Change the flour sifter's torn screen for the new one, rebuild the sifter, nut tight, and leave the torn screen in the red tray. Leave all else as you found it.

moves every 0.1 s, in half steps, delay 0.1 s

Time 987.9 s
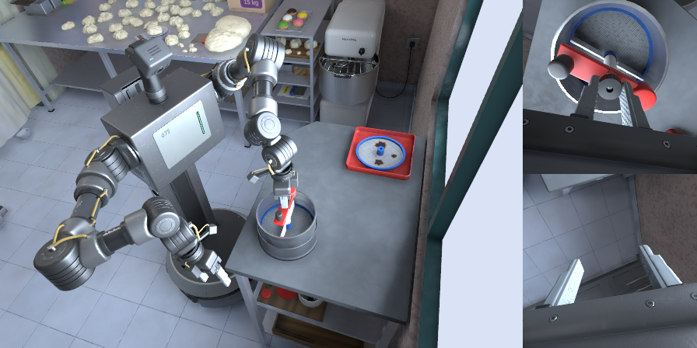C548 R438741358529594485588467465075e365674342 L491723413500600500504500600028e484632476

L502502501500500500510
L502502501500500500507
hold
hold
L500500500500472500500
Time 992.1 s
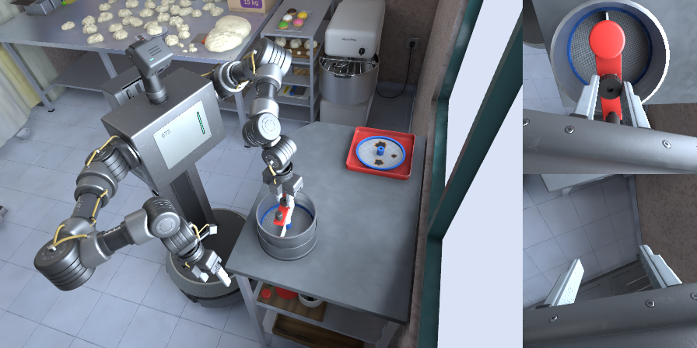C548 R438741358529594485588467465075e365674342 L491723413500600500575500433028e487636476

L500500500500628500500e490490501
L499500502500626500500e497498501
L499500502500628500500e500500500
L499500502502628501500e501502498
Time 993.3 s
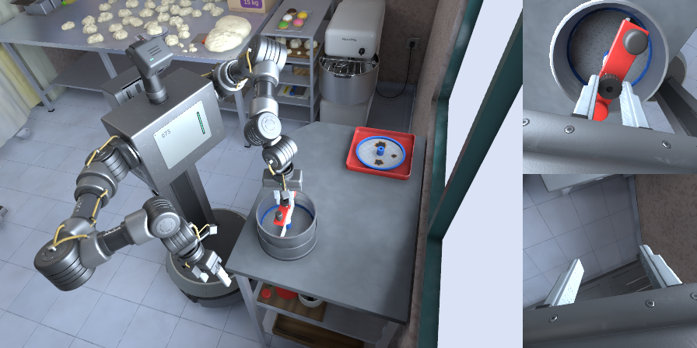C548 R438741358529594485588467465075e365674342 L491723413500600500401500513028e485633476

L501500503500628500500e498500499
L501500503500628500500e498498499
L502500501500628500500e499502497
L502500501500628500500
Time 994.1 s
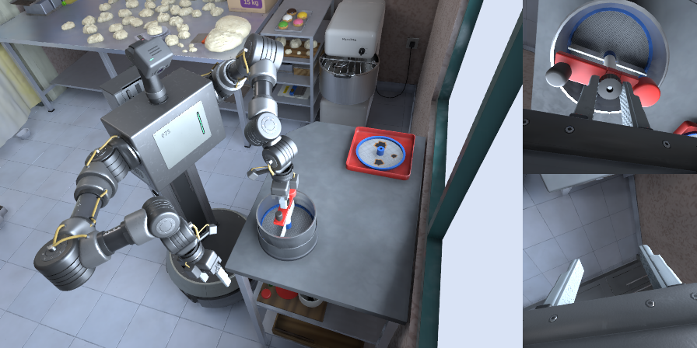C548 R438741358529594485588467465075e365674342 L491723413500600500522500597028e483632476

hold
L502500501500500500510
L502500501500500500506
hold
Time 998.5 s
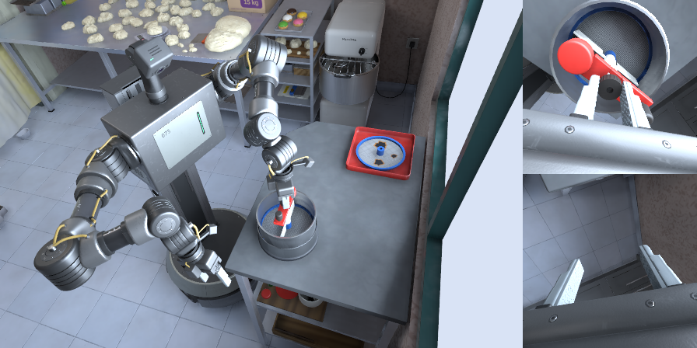C548 R438741358529594485588467465075e365674342 L491723413500600500504500400028e485633476

L499500502500626500500e501502498
L499500502500628500500e504504498
L499500502500626500500e501502498
L499500502500626500500e498500499
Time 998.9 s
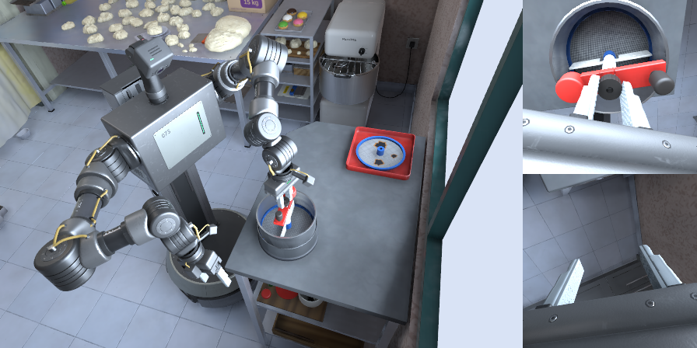C548 R438741358529594485588467465075e365674342 L491723413500600499433500426028e485633476

L499500502500626500500e498498499
L499500502500628500500e500500500
L501500503500628500500e501502498
L501500503500628500500e503502499
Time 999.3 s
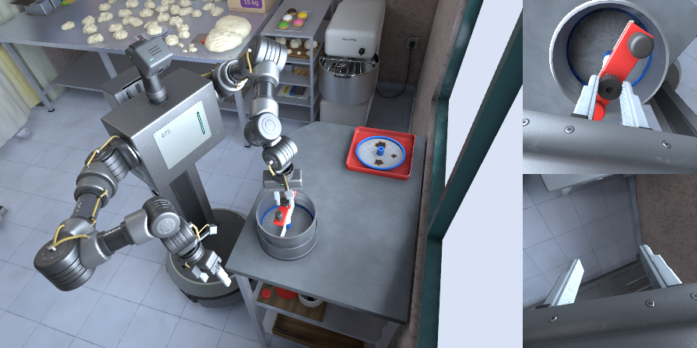C548 R438741358529594485588467465075e365674342 L491724413500600500401500515028e485633476

L501500503500626500500e498500499
L501500503500628500500e498500499
L501500503500626500500e500500500
L502500501500628500500
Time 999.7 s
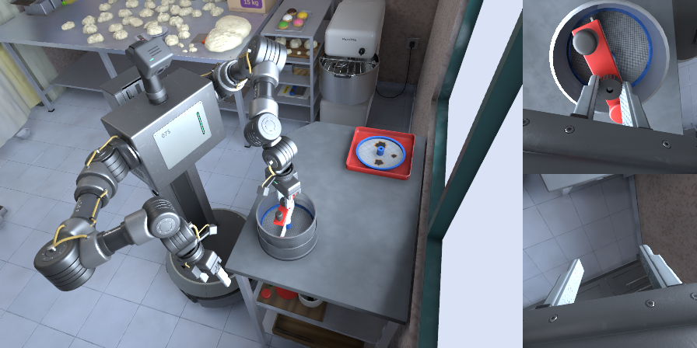C548 R438741358529594485588467465075e365675342 L491724413500600500449500586028e485633476

L502500501500628500500
L502500501500602500500
L502500501500552500500
L502500501500516500500
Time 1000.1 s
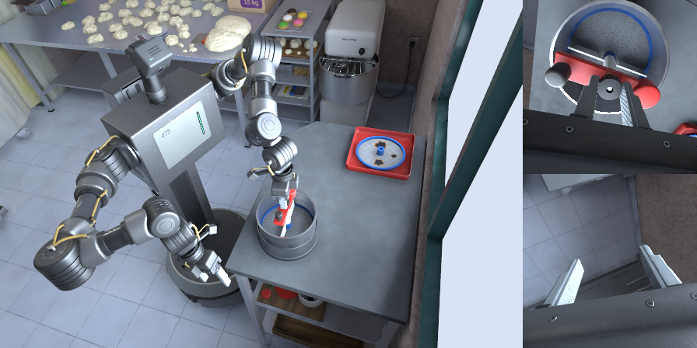C548 R438741358529594485588467465075e365674342 L491724413500600500519500598028e482631476

hold
hold
L502500501500500500510
L502500501500500500507
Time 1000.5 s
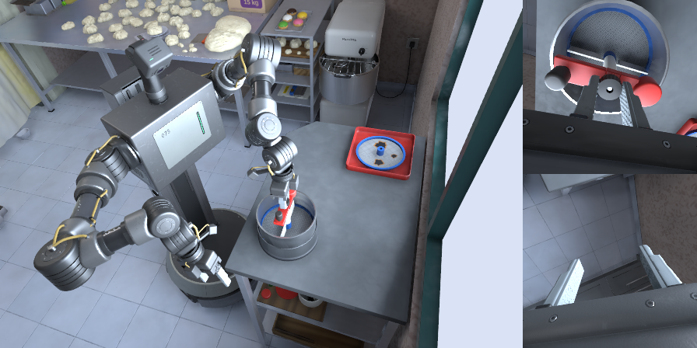C548 R438741358529594485588467465075e365674342 L491724413500600500526500597028e481631476

hold
hold
L498498499500490500500
L498498499500450500500
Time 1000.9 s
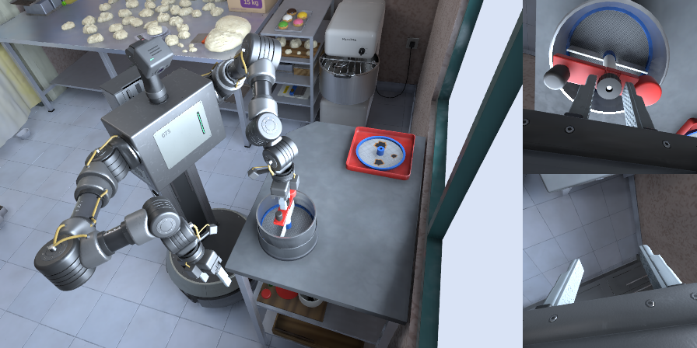C548 R438741358529594485588467465075e365674342 L491724413500600500526500597035e481631476

L500500500500406500500
L502500501500380500500
L502500501500374500500
L499500502500374500500
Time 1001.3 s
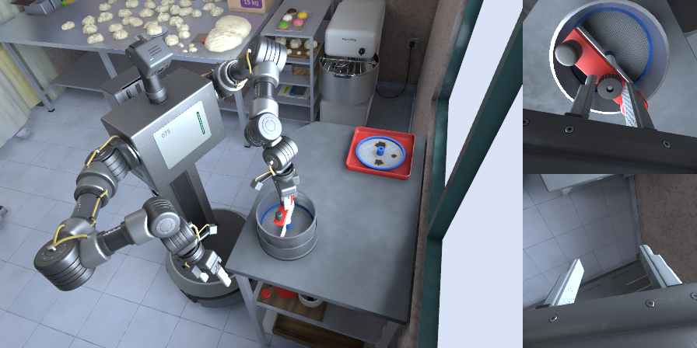C548 R438741358529594485588467465075e365674342 L491723413499600500462500593035e485634476

L499500502501374498500
L500500500501374498500
L500500500500376500500
L500502500500374500500
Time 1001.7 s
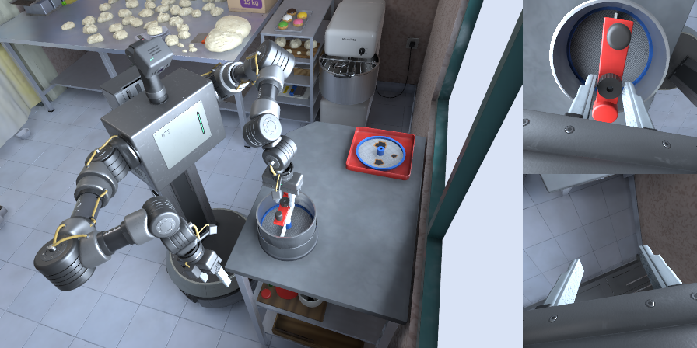C548 R438741358529594485588467465075e365674342 L491723413500600500409500541035e490638476

L500500500500374500500e511516497
L500500500501374498500e502506497
L499498502501372498500e500500500
L497500501500372500500e498498499
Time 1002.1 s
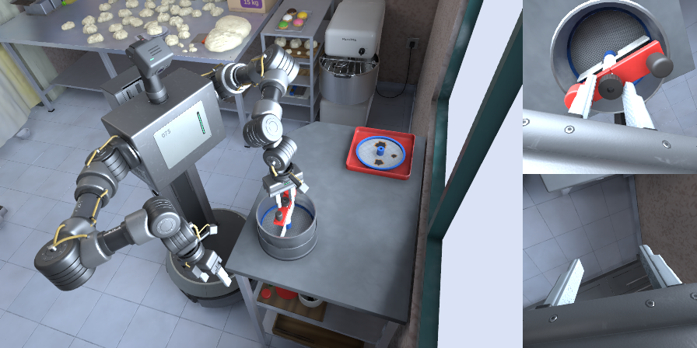C548 R438741358529595485588467465075e365674342 L491724413500600500410500456035e492642475

L500502500500374500500e497498501
L502500501500374500500e500500500
L500500500500374500500e500500500
L500500500500374500500e498498499
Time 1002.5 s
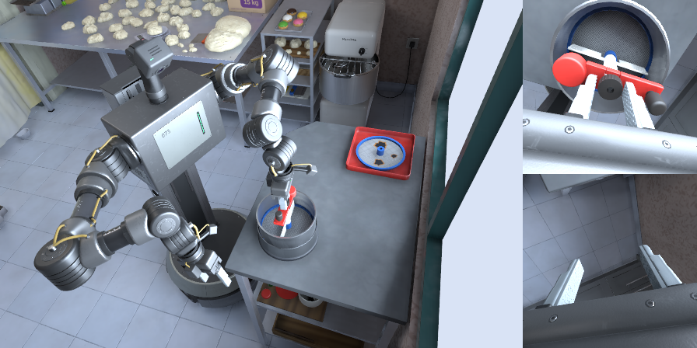C548 R438741358529594485588467465075e365674342 L491724413500600500478500403035e492642475

L500500500500374500500e498500499
L499498502500374500500e500500500
L499500502500374500500e498500499
L500500500500372500500e501502498
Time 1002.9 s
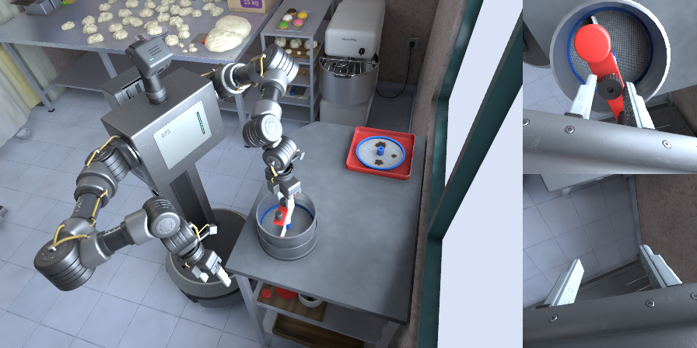C548 R438741358529594485588467465075e365674342 L491724413500600500569500427035e492642475

L500500500500372500500e501502498
L500498500500374500500e500500500
L500500500500382500482e501504498
L500500500500422500500
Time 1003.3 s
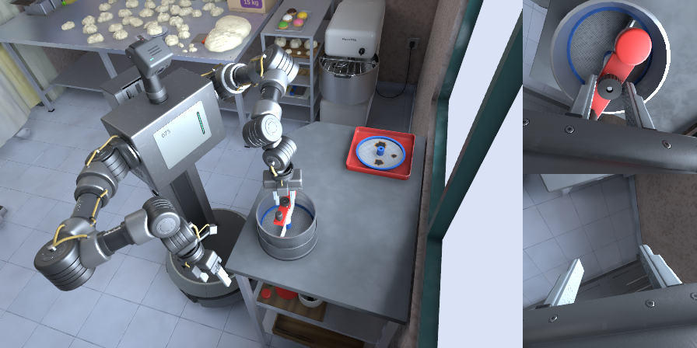C548 R438741358529594485588467465075e365674342 L491724413500600500600500496035e492642475

hold
L502500501500494500500
hold
hold
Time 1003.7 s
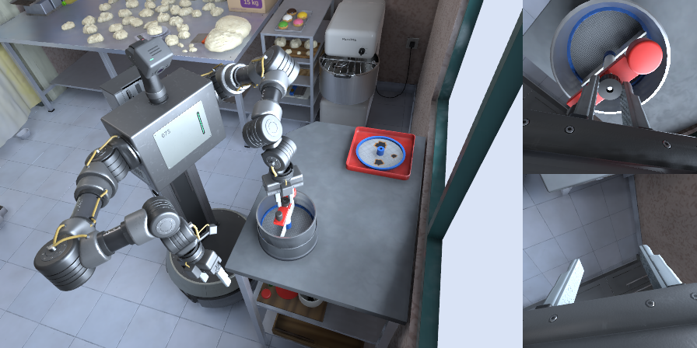C548 R438741358529594485588467465075e365674342 L491724413500600500595500530028e493643475

L500500500500508500500
L500500500500550500500
L500500500500596500500
L500500500500622500500e481472505
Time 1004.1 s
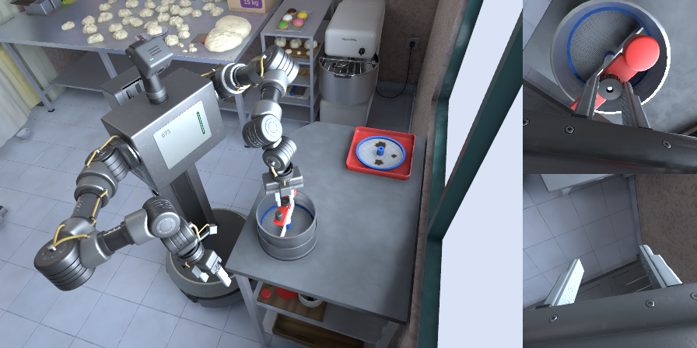C548 R438741358529594485588467465075e365674342 L491724413500600500600500509028e492642475

L500500500500626500500
L500500500500626500500
L500500500500628500500e475474503
L500500500500628500500
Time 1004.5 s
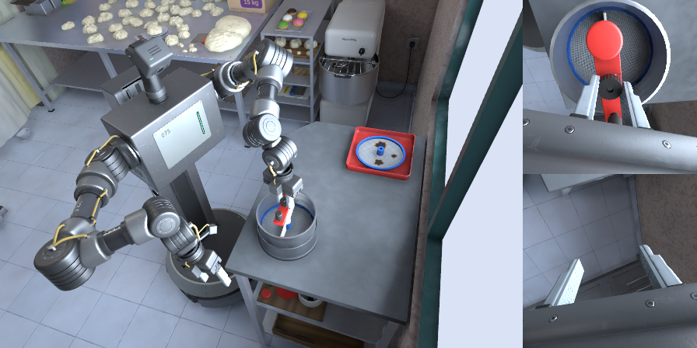C548 R438741358529594485588467465075e365674342 L491724413500600500571500430028e489637476

L500500500500626500500e483482501
L500500500500626500500e495494501
L500500500500628500500e497498501
L500500500500628500500e499500502
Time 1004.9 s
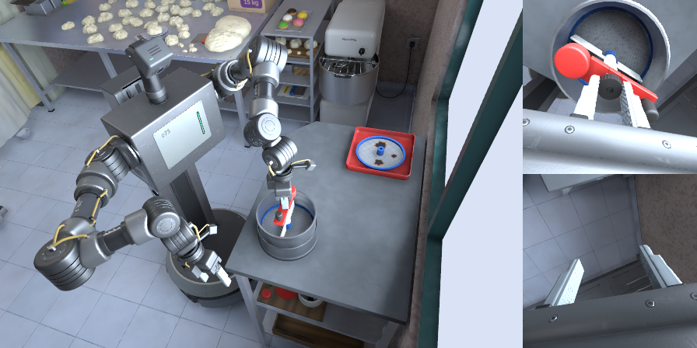C548 R438741358529594485588467465075e365674342 L491724413500600500491500400028e485634476

L499500502500628500500e502500501
L499500502500626500500e504502500
L499500502500628500500e502500501
L499500502500628500500e500500500
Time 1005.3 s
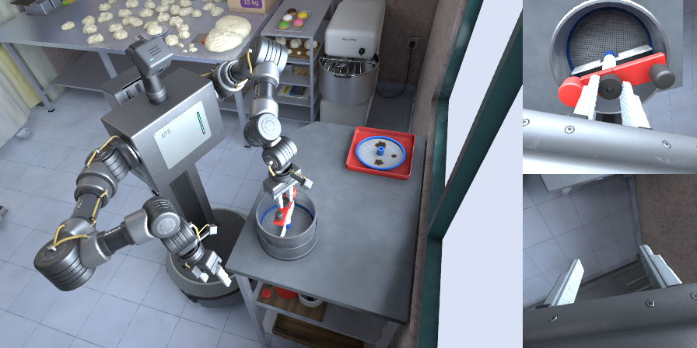C548 R438741358529594485588467465075e365674342 L491724413500600500417500444028e485634476

L499500502500628500500e497498501
L499500502500626500500e498498499
L499500502500626500500e501500498
L499500502500628500500e503504499
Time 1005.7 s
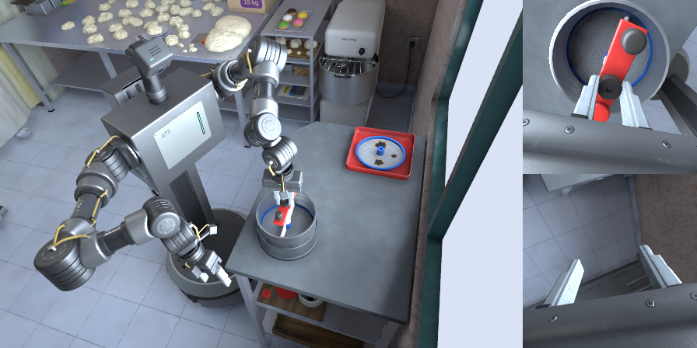C548 R438741358529594485588467465075e365674342 L491724413500600500402500518028e485633476

L500500500500628500500e500502500
L500500500500628500500e498500499
L500500500500630500500e498498499
L502500501500628500500
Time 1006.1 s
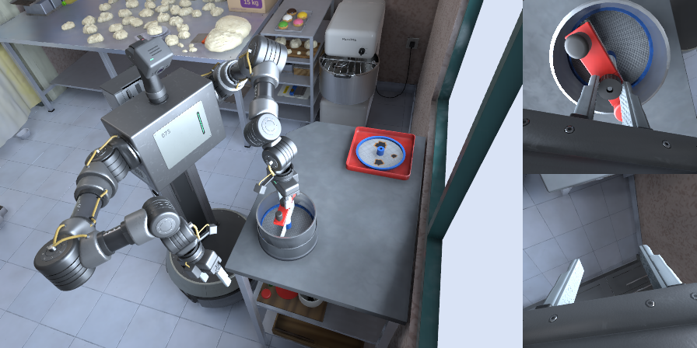C548 R438741358529594485588467465075e365674342 L491724413500600500462500592028e485634476

L502500501500618500500
L501500503500578500500
L502500501500534500500
hold
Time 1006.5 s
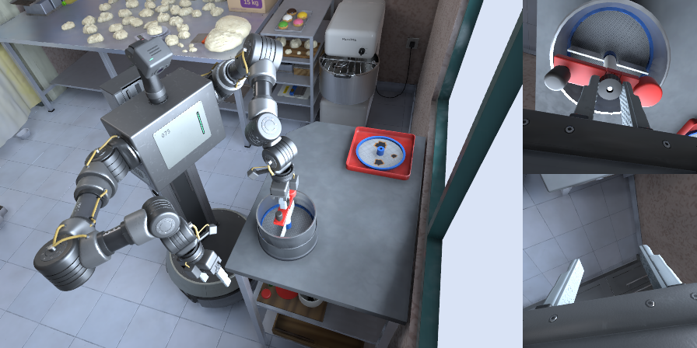C548 R438741358529594485588467465075e365674342 L491724413500600500528500596028e482631476

hold
hold
L500500500500498500510
L500500500500498500507
hold
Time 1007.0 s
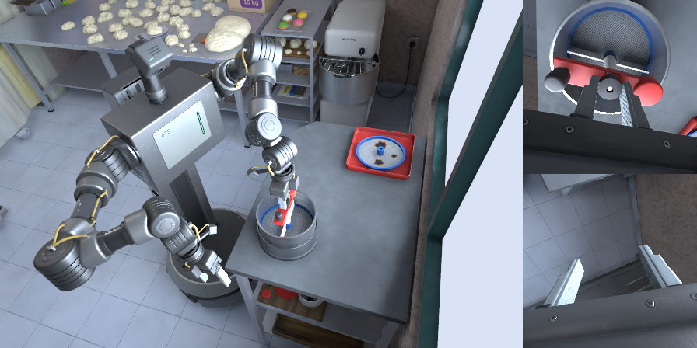C548 R438741358529594485588467465075e365674342 L491724413500600500529500596029e482631476

hold
L499500502500474500500
L499500502500428500500
L500500500500390500500
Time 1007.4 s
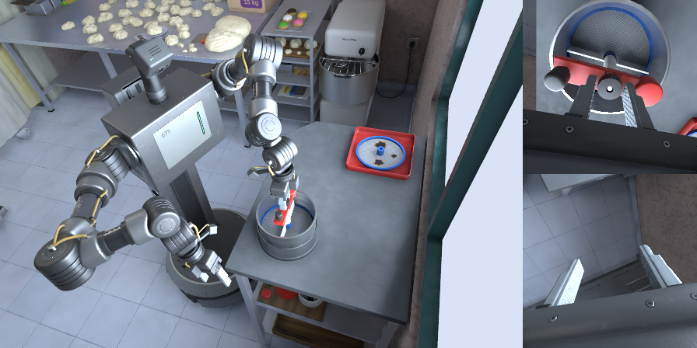C548 R438741358529594485588467465075e365674342 L491724413500600500523500597035e482632476

L502500501500374500500
L500500500500372500500
L500500500500372500500
L500500500500374500500
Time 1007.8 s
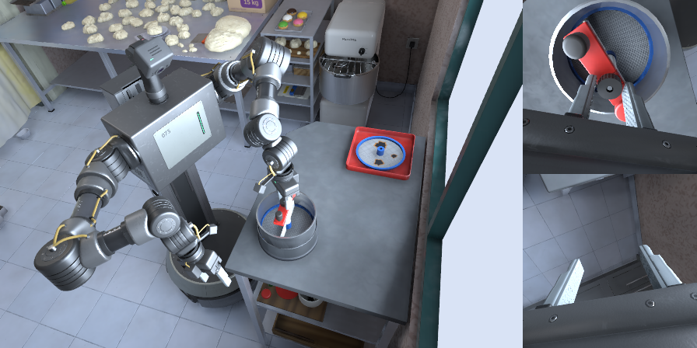C548 R438741358529594485588467465075e365674342 L491724413500600500445500583035e488636476

L500498500500374500500
L500500500500374500500
L500500500500372500500e512518496
L499500502500374500500e504506498
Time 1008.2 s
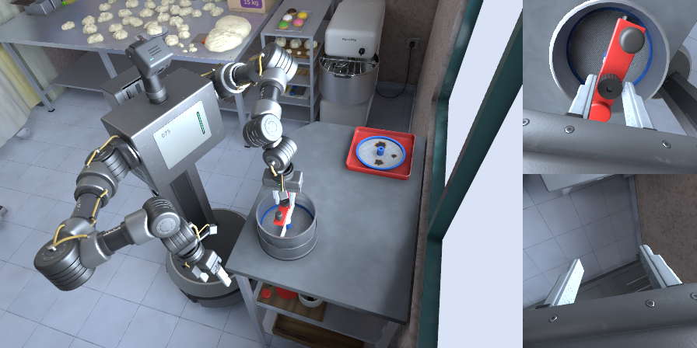C548 R438741358529594485588467465075e365674342 L491724413500600500401500510035e492641475

L499500502500372500500e501502498
L499500502500372500500e497498498
L500500500500372500500e498500496
L500500500500374500500e498500496
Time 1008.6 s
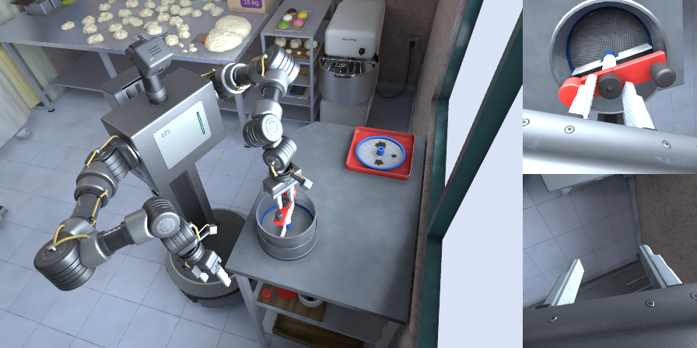C548 R438741358529594485588467465075e365674342 L491724413500600500429500429035e493642475

L500500500500372500500e498498499
L500500500500372500500e497498498
L500498500500372500500e499500497
L499500502500372500500e500500500
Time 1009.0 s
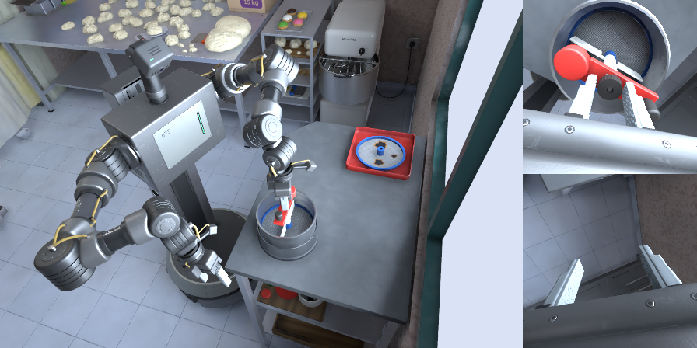C548 R438741358529594485588467465075e365674342 L491724413500600500510500400035e492642475

L499500502500372500500e498498499
L500500500500372500500e498500499
L500500500500372500500e499502497
L500500500500372500500e498500499
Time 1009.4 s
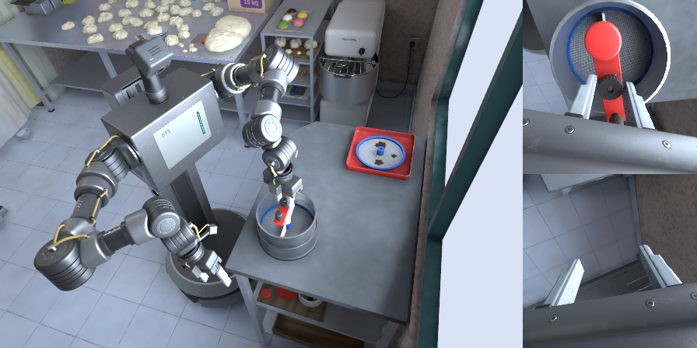C548 R438741358529594485588467465075e365674342 L491724413500600500583500444035e492642475

L500500500500372500500e500500500
L500498500500398500482e497496501
L499500502500446500500
hold
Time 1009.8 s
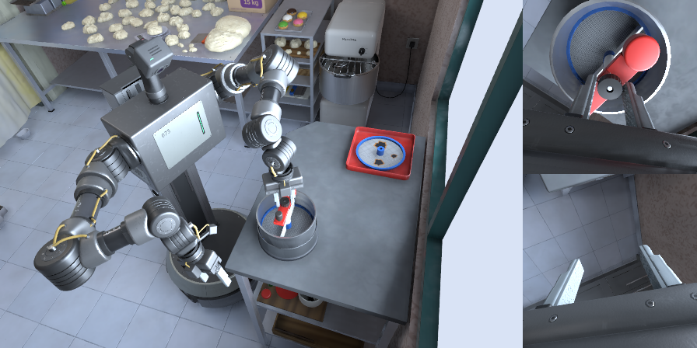C548 R438741358529594485588467465075e365674342 L491724413500600500597500525029e492642475

hold
L499500502500526500500
L499500502500570500500
L499500502500606500500e482476503
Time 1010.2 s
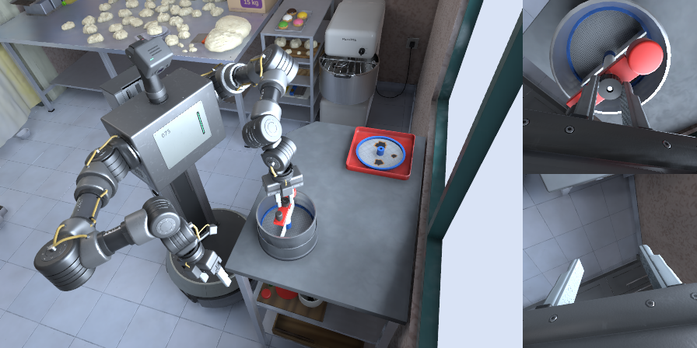C548 R438741358529594485588467465075e365674342 L491724413500600500596500526028e492641475

L499500502500620500500
L500500500500622500500
L500500500500622500500e476474502
L502500501500622500500
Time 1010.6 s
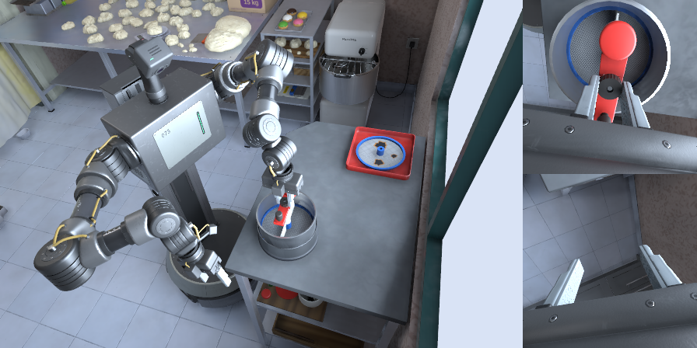C548 R438741358529594485588467465075e365674342 L491724413500600500587500452028e488637476

L502500501500622500500e485486502
L502500501500622500500e495496501
L502500501500620500500e502502501
L502500501500622500500e501500498
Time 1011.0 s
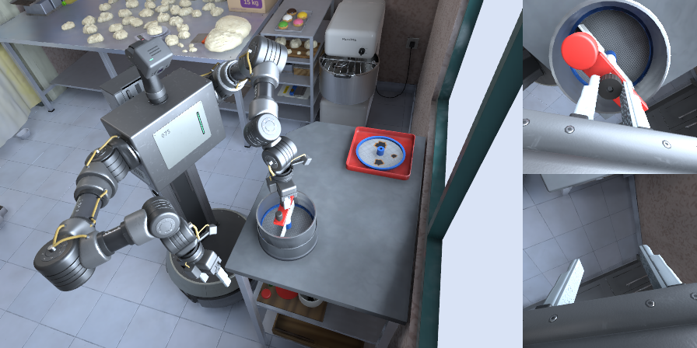C548 R438741358529594485588467465075e365675342 L491724413500600500521500402028e485634476

L500500500500622500500e500500500
L500500500500622500500e500500500
L500500500500622500500e502502501
L500500500500622500500e500500500
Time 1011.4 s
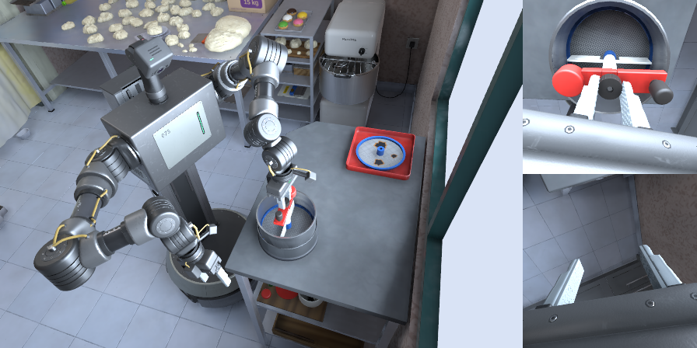C548 R438741358529594485588467465075e365674342 L491724413500600500441500419028e485634476

L500500500500622500500e500498500
L500500500500622500500e500498500
L500500500500620500500e502502501
L500500500500622500500e499500502
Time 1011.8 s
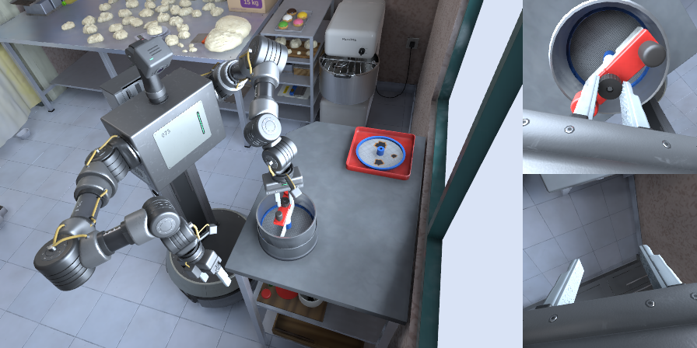C548 R438741358529594485588467465075e365674342 L491724413500600500400500490028e485634476

L500500500500622500500e497498501
L500500500500618500500e498498499
L500500500500612500500e498498499
L499500502500602500500e500500500
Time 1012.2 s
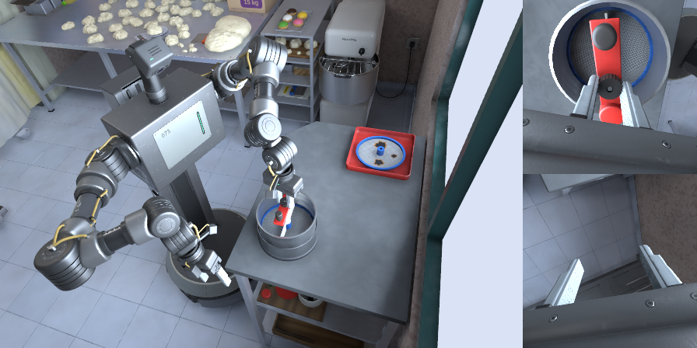C548 R438741358529594485588467465075e365674342 L491724413500600500425500566030e485634476

L501500503500590500500
L500500500500576500500e501502498
L499500502500564500500
L499500502500546500500
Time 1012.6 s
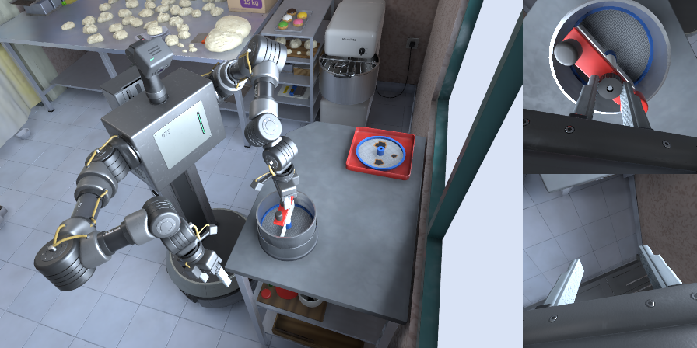C548 R438741358529595485588467465075e365674342 L491724413500600500471500596029e485633476

L499500502500524500500
hold
hold
L499500502500502500510
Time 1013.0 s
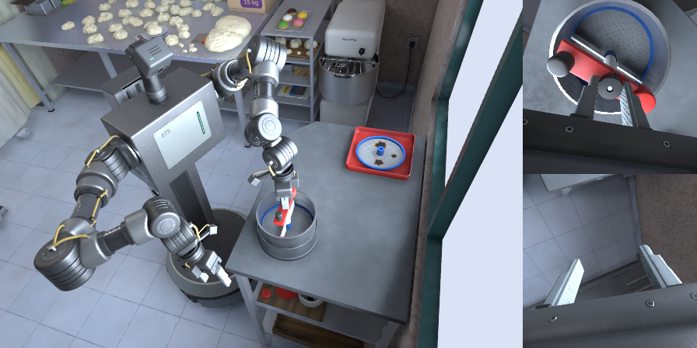C548 R438741358529594485588467465075e365674342 L491724413500600500497500600028e485633476

hold
hold
hold
hold
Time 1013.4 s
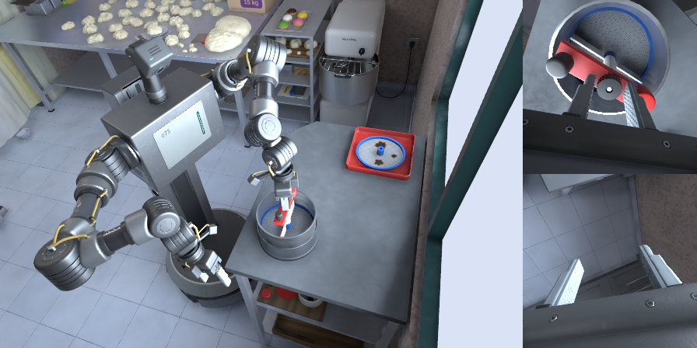C548 R438741358529594485588467465075e365674342 L491724413500600500498500600038e485633476

hold
L500492500
L500482500500500500508
L502466501
L502456504500498500519
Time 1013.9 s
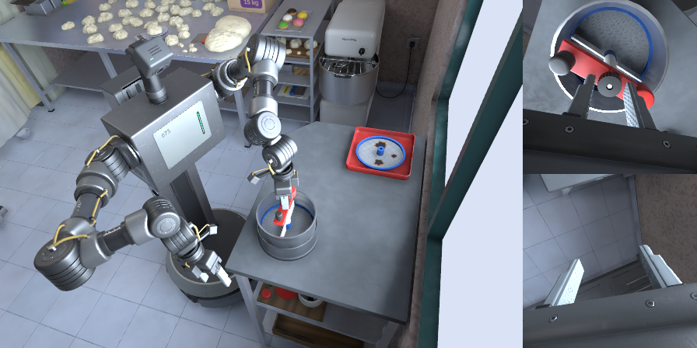C548 R438741358529594485588467465075e365674342 L491722413500600500498500600038e484632476

L511450513498496499500
L521452527495490497511
L538464549491482495500
L553476567488476493507
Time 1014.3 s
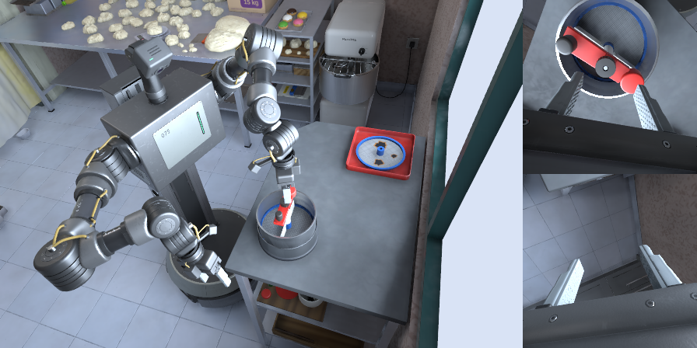C548 R438741358529594485588467465075e365674342 L494712416502600497493503600068e483627481

L564488583485472491500e567486603
L573496593480468490500e581500618
L575502601480466490500e577508628
L574504603479466492500e564512630
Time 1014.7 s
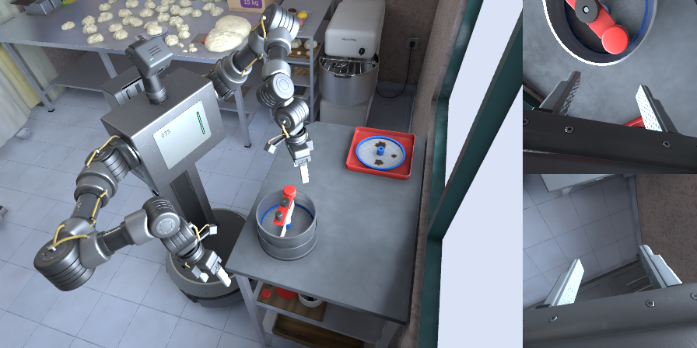C548 R438741358529594485588467465075e365674342 L505710431508599488476513596075e495624501

L568504604481468493500e562526630
L565502602483472494500e553532630
L558504593486478496500e540534615
L549502578490486497500e532538594
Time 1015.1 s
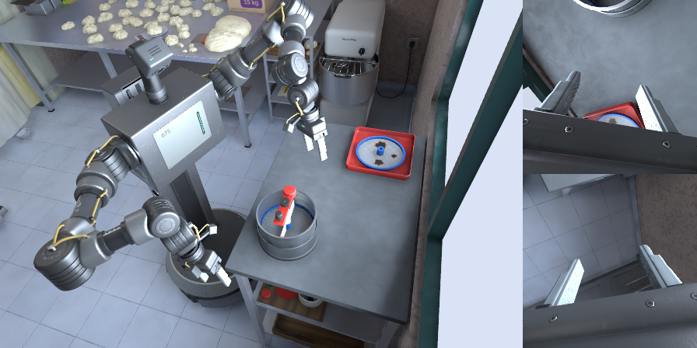C548 R438741358529594485588467465075e365674342 L521711454518595476455529584075e508628528

L534500556497492498500e522532564
L522500537e511518539
L511500516
hold
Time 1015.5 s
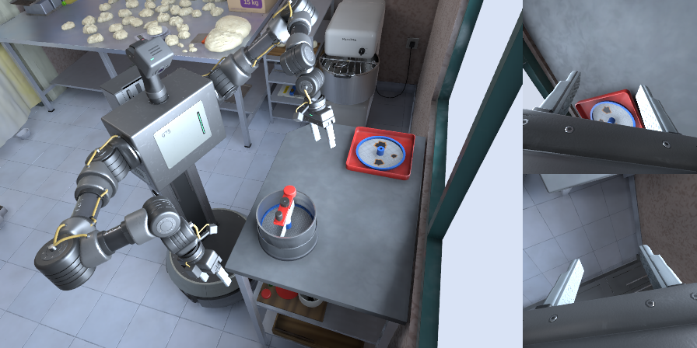C548 R438741358529594485588467465075e365674342 L528711464520595474451532581075e513635543

L500500500500500500500
hold
hold
hold
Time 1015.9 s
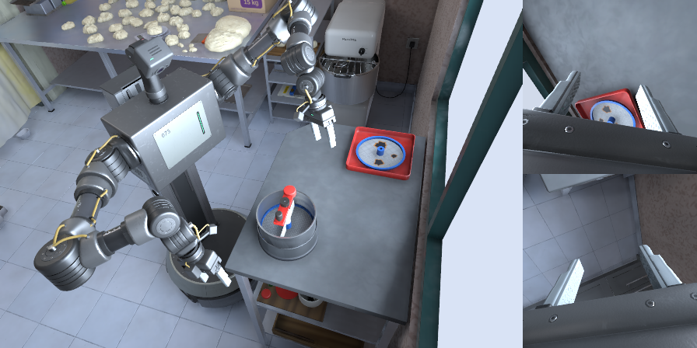C548 R438741358529594485588467465075e365674342 L528711465520595474451532581075e513635543

hold
hold
hold
hold
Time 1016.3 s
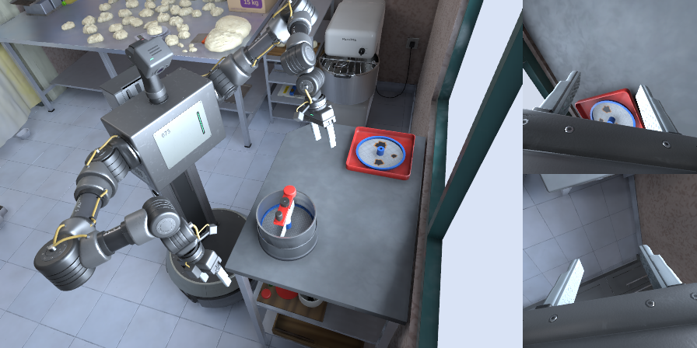C548 R438741358529594485588467465075e365674342 L528711464520595474451532581075e513635543

hold
hold
hold
hold
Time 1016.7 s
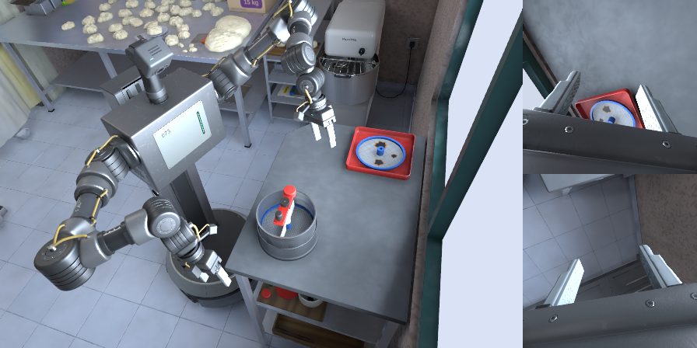C548 R438741358529594485588467465075e365674342 L528711465520595474451532581075e513635543

done
